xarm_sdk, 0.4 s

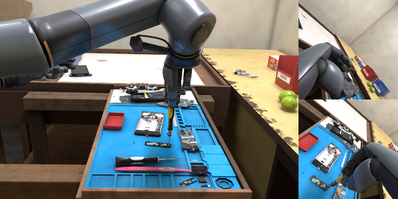R 747 -223 125, 4 7 -100, 46 88 8, 3, tips 17 35 123, 24 56 125, 6 54 124, -14 43 56. L 549 23 159, 89 -45 -2, -45 -89 -5, 43, tips 17 -17 124, 26 -76 125, 6 -76 125, -13 -40 67. Camera 451 -746 353, 39 85 -36, 91 -40 3
right.set_servo_cartesian([746.5, -223.4, 125.0, 175.6, 0.2, 152.2])
right.set_gripper_position(31)
right.move_thumb(16.6, 34.9, 123.0)
right.move_index(24.3, 56.0, 124.7)
right.move_middle(5.6, 53.6, 124.4)
right.move_ring(-13.6, 43.4, 56.0)
left.set_servo_cartesian([549.1, 23.0, 159.5, -117.4, -87.0, -89.6])
left.set_gripper_position(380)
left.move_thumb(16.7, -16.9, 123.5)
left.move_index(26.2, -76.4, 125.0)
left.move_middle(5.6, -76.2, 124.8)
left.move_ring(-13.1, -40.3, 66.7)

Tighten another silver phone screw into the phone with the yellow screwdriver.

right.set_servo_cartesian([746.0, -223.9, 124.8, 175.6, 0.2, 152.2])
right.set_gripper_position(0)
right.move_thumb(18.3, 46.0, 119.5)
right.move_index(24.4, 48.7, 121.8)
right.move_middle(5.6, 49.3, 122.5)
right.move_ring(-13.5, 43.5, 55.9)
left.set_servo_cartesian([549.0, 23.1, 159.5, -117.3, -87.0, -89.7])
left.move_thumb(16.8, -17.0, 123.6)
left.move_index(26.1, -76.5, 124.9)
left.move_middle(5.6, -76.4, 124.8)
left.move_ring(-13.2, -40.4, 66.3)
